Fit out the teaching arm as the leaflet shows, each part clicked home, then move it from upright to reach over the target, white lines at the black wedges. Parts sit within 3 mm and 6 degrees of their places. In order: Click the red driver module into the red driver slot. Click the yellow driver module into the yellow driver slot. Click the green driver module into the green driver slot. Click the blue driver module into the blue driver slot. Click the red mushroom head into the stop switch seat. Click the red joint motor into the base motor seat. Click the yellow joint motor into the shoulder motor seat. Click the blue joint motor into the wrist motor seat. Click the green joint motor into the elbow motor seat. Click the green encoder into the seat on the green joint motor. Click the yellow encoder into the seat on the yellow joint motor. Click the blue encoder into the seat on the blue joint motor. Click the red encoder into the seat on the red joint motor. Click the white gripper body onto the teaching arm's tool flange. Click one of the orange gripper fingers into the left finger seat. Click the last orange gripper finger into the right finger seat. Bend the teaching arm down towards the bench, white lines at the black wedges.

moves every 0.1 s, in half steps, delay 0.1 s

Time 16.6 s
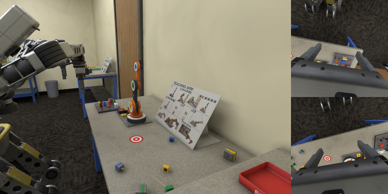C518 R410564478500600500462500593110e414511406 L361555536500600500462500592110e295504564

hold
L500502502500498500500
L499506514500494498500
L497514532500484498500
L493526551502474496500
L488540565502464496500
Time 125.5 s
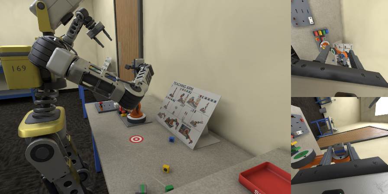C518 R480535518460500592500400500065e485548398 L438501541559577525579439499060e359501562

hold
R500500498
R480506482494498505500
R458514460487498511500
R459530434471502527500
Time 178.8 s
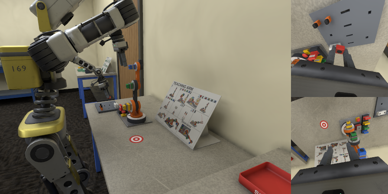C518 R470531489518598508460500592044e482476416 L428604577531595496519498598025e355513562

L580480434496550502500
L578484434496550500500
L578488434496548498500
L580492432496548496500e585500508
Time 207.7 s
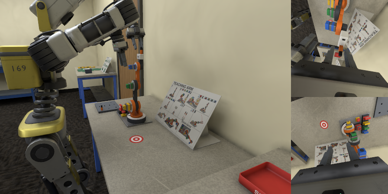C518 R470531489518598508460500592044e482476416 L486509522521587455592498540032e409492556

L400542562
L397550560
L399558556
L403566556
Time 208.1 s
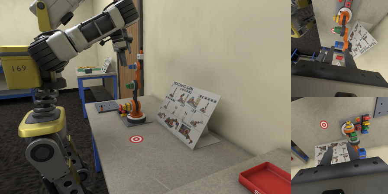C518 R470531489518598508460500592044e482476416 L465519535522586455591498541032e387500564

L411574553
L416582548
L424592544
L431600539500500502500
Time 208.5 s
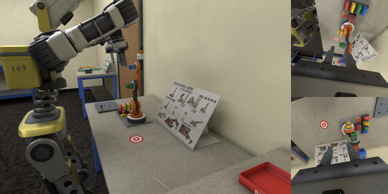C518 R470531489518598508460500592044e482476416 L446537546522586454591498540032e365508564

L437606536
L441608534
L443608534
L445610534
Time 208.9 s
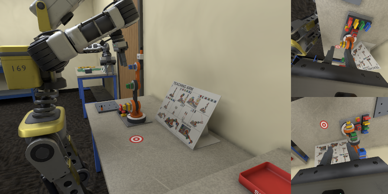C518 R470531489518598508460500592044e482476416 L433560553521586454592499540032e352510561

L445610534500500502500
L445610532
L445610534
L443610534
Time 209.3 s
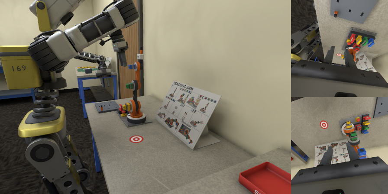C518 R470531489518598508460500592044e482476416 L422584560520586454592500540032e348511559

L445610530
L450606525
L467590513
L482568502
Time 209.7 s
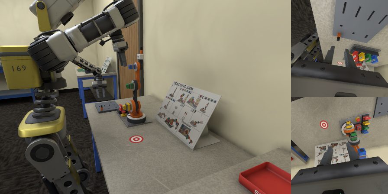C518 R470531489518598508460500592044e482476416 L411606566520586454592500540032e352514561

L494536499
L498512500
hold
hold
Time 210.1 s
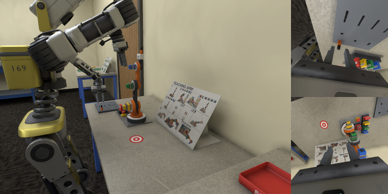C518 R470531489518598508460500592044e482476416 L410611565520587454592500540032e354515561

L503516490
L506534481
L510544477
L510542479
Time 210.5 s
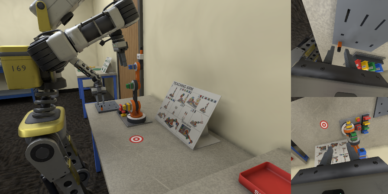C518 R470531489518598508460500592044e482476416 L412617562520587454592500540032e357518562

L508534481
L505524485
L503512494
L500504498
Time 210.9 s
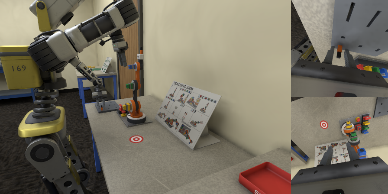C518 R470531489518598508460500592044e482476416 L413622559520587454592500540032e360520563

hold
hold
L500500500500500500468
hold
hold
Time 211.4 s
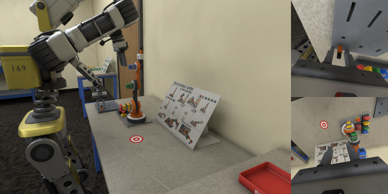C518 R470531489518598508460500592044e482476416 L413622559520587454592500540015e360520563

hold
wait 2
L500496500
L500484500
L502468500
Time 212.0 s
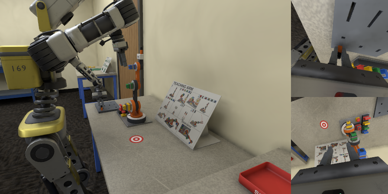C518 R470531489518598508460500592044e482476416 L413622559520587454592500540013e359519563

L506448499
L516432494
L529414487
L544398480
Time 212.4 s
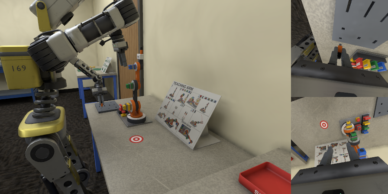C518 R470531489518598508460500592044e482476416 L415610558520587455592500540013e353514561

L554392475
L558394472
L562396472
L565398469
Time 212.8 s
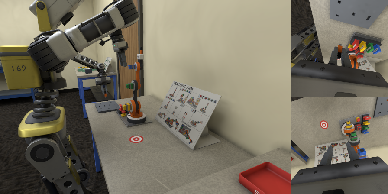C518 R470531489518598508460500592044e482476416 L427587553520587455592500540013e352512561

L569400469
L569400469
L569400469
L571402467e564492516
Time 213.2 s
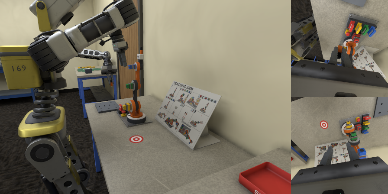C518 R470531489518598508460500592044e482476416 L441565546520587455592500540013e361512563

L571402467e572486513
Re500498500 L571402469e577482508
L569402469e583480504
L569400469e586470498
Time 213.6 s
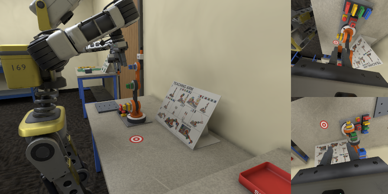C518 R470531489518598508460500592044e482476416 L457543540520587454592500540013e377509565

L569402467e588464491
L571402467e591462485
L573402467
L575410466
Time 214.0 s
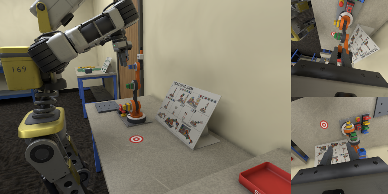C518 R470531489519598508460500592044e482476416 L472522533520587454592500540013e397500562

L577420466
L573436467
L554474475
L531510485
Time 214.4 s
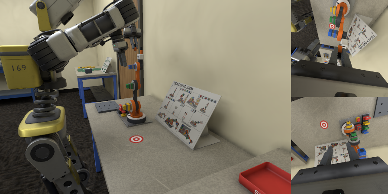C518 R470531489518598508460500592044e482476416 L487506525520587454592500540013e413492554

L514518497
hold
hold
hold
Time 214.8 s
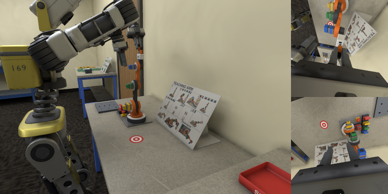C518 R470531489518598508460500592044e482476416 L490508525520587454592500540013e414493553

L500502500
L500506500502500500500
L500510500
L500512500
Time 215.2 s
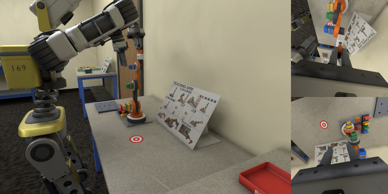C518 R470531489518598508460500592044e482476416 L490510524520587455592499540013e414493554

L500510500
L500510500
L500510500
L498512500
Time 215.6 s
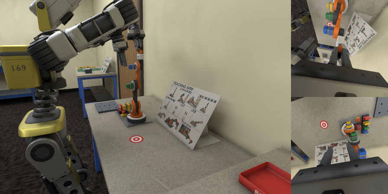C518 R470531489518598508460500592044e482476416 L490512524520587455592499540013e414494554

L500512502
L500510502
L500510502502498502500
L500514502
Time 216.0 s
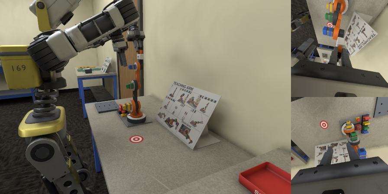C518 R469531489518598508460500592044e482476416 L490513524521587455591499541013e413495555

L498518502502500504500
L498522502
L498526502503500506500
L500530502
L500530502
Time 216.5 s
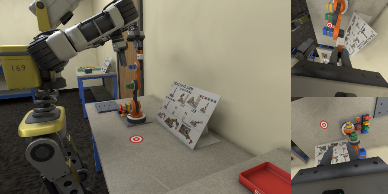C518 R469531489519598508460500592044e482476416 L490513524521587455591499541013e413495555

hold
hold
L500512500502500504500
L500496500500500500500
L500492498500500498500
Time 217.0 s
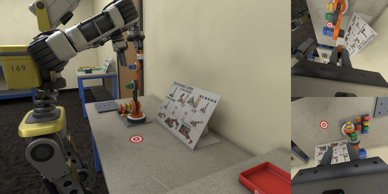C518 R470531489518598508460500592044e482476416 L490513524521587454591499541013e413495555

hold
hold
hold
L500500498500500500500
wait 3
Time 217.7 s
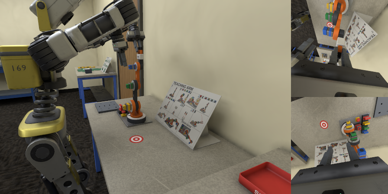C518 R470531489518598508460500592044e482476416 L490513524521587455591499541013e413495555

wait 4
R500500500500500500536 L500500500500500500519
hold
L500500500
hold
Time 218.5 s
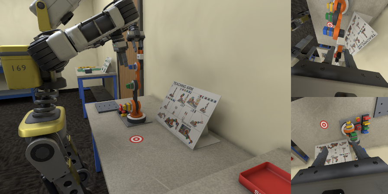C518 R470531489518598508460500592080e482476416 L490513524521587455591499541032e413495555

hold
R477500490495498511500 L495488509500500498500
R441502476487496529500 L486468521
R408504463477494549500 L468478537
R385502453470492561500 L448514547
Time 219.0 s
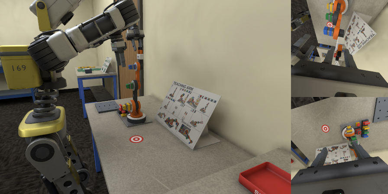C518 R461531486504600501458500591080e483479417 L488509527522586455591499541032e410494556

R373496450466490568500 L437548550
R373490450467490570500e510554523 L432560549
R378478450467488570500e508558523 L438560542
R386464449465488572500e506564523 L449552535500500500500
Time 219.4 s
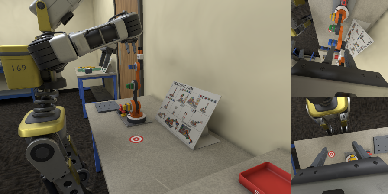C518 R435530475458588477452499588080e486491422 L474519538522586455591498541032e395501563

R399446452465488572500 L468534521
R413428458467488572500 L487514509
R432412462467488572500
R449402469467488572500e496566519
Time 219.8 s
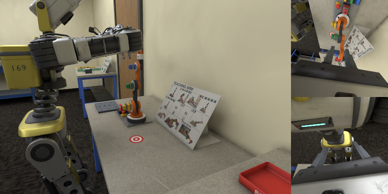C518 R415517466425548455445493584080e486505426 L469525541522586455591498541032e390504564

R466394477467488572500e491564515
R482390484467488572500e487568515
R503390492467488572500e483568516
R520392500469488571500e479570514
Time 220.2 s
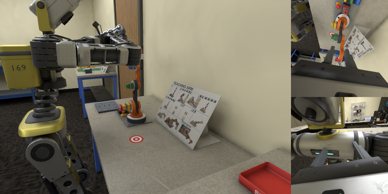C518 R409495461418493443444484581080e483519430 L469525541522586455591498541032e390504564

R535396511467490572500e475568514
R550404517467490572500e471570513
R565414526467490574500e467568513
R578426535467490574500e463566512
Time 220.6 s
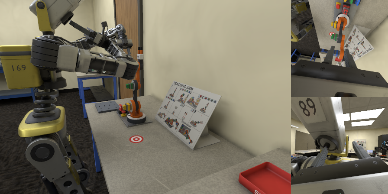C518 R418473463441442444449474582080e477533433 L469525541522586455591498541032e390504564

R587442544467490572500
R595456549467490570500
R600474554465490570500e447564509
R602490560465490570500e444560507
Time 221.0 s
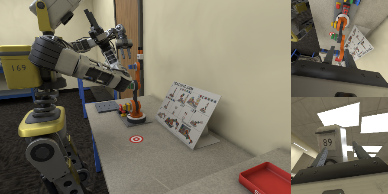C518 R437462473484410460458470585080e467546435 L469525541522586455591498541032e390504564

R603508564465490570500e446550507
R603526568463490570500e458536504
R597548569463490570500e476522500
R587566570461488568500e482516500
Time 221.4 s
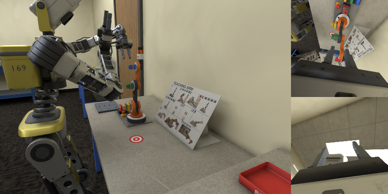C518 R459465486535407485466473590080e459554436 L469525541522586455591498541032e390504564

R575584569461488568500e488510499
R561600566461488568500e496502500
R548614564458488566500e496502500
R538622561458486564500e500498502
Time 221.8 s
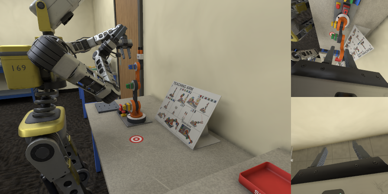C518 R474484500575436513469483594080e457555436 L469525541522586455591498541032e390504564

R530628559458484564500e506492503
R526632558458484564500e509488505
R529614551463486556500e505490506
R534582543474490541500e500496504
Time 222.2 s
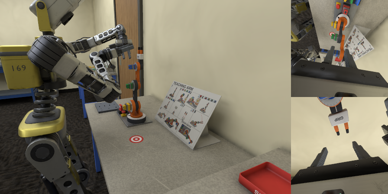C518 R481511513592483535464497593080e459554436 L469525541522586455591498541032e390504564

R529546527486494523500
R513518513495496509500
R502504502498498502500
hold
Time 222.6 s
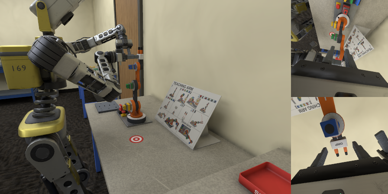C518 R485520518592500540460500592080e459554437 L469525541522586455591498541032e390504564

R500500500
hold
hold
Re524478500
Re544458498
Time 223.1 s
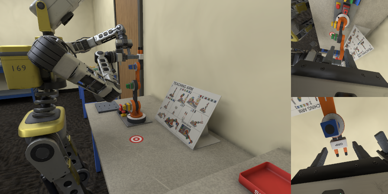C518 R485520518592500540460500592080e460552437 L469525541522586455591498541032e390504564

Re548448499
Re544448500
Re540444500
Re534442501
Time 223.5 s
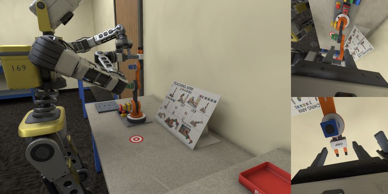C518 R485520518592500540460500592080e470541436 L469525541522586455591498541032e390504564

Re526448501
hold
hold
R521500508
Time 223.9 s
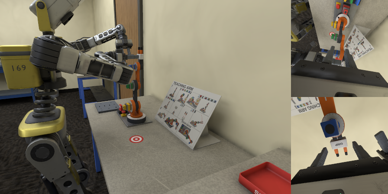C518 R485520518592500540460500592080e473534437 L469525541522586455591498541032e390504564

R540500516e499514494
R544502516e493524495
R533502513e492522497 L500500500
R517500506e494512499
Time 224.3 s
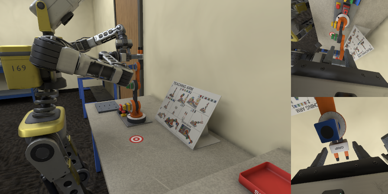C518 R493520521592500540460500592080e473538436 L469525541522586455591499541032e390504564

R504500502e498506498
hold
hold
hold
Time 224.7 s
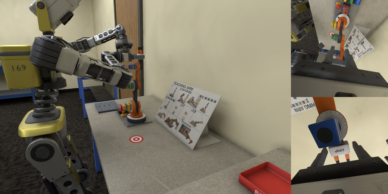C518 R494520521592500540460500592080e472538435 L469525541522586455591498541032e390504564

hold
hold
R498500500
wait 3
R500500500500500500460
hold
hold
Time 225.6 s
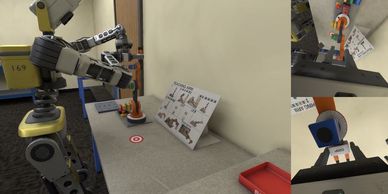C518 R494520521592500540460500592055e472538436 L469525541522586455591498541032e390504564

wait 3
R503500494502500502500
R510500481509498505500e498528484
R517502464515498509500e495550470
R523504449521500510500e496558460
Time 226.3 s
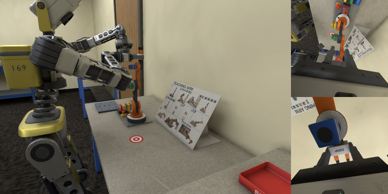C518 R495520518592500540460493591055e471544433 L469525542522586454591498541032e390504564

R528508439523500512500e505550449
R531512431527500513500
R533516426527500513500
R531520425527502513500
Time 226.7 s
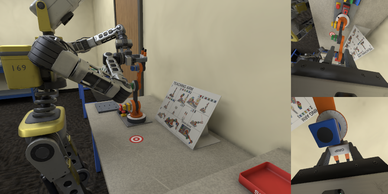C518 R501522505592500540462469587055e472554422 L469525542522586454591498541032e390504564

R529524425527504513500
R525528425527508513500
R521532424529510513500
R517536424529512511500e488534439
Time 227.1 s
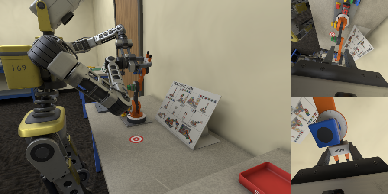C518 R506528491593500537468446578055e471562408 L469525542522586454591499541032e390504564

R513540424529512511500e486532439
R509544427529512511500e478532438
R505546429529512511500
R501550432529510509500
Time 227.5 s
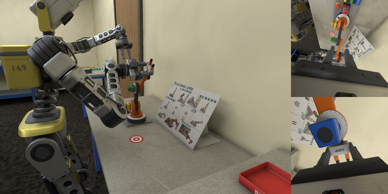C518 R508537477595500531479427565055e467569396 L469525542522586454591499541032e390504564

R500552436529510509500
R496554438529510509500
R492556438529512507500
R486558441527512507500
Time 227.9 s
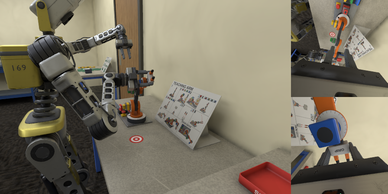C518 R508548464597500524489412547055e459574384 L469525542522586454591499541032e390504564

R482558443527512505500e463516453
R479558446524514504500e464512457
R475560448522514504500
R473562450522514504500
